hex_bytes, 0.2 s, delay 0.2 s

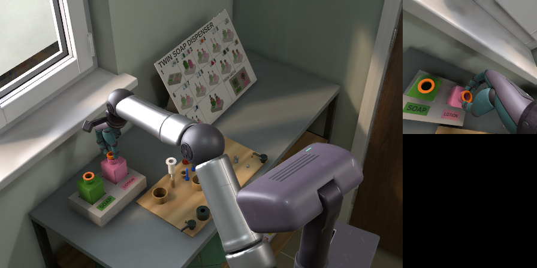R -283 1211 1267, 12 98 -16, -63 20 75, 24, tips 15 24 124, 24 63 126, 7 63 125, -10 43 56, -22 41 51. Base. Camera 1354, -1 67 74, 100 1 0

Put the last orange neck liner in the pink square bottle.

8057EE8157158037FDE71800800800800800800800800800800800800800800800800800800
